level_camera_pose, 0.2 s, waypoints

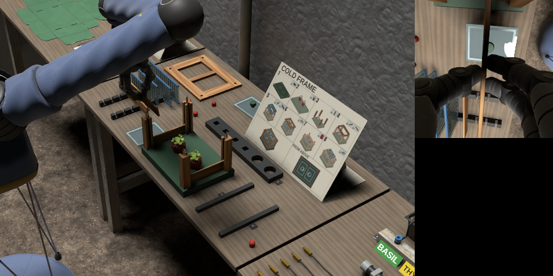R -238 1263 1902, 13 99 9, -82 16 -55, 1, tips 0 -12 176, 15 11 178, -15 11 178. Base. Camera 2237, 0 61 79, 100 1 0
R441816725513599509418516445001t500500500i500500500m500500500 B500500500

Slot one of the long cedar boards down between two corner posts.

R447809712508600505417510445000t500514494i500488495m500489496
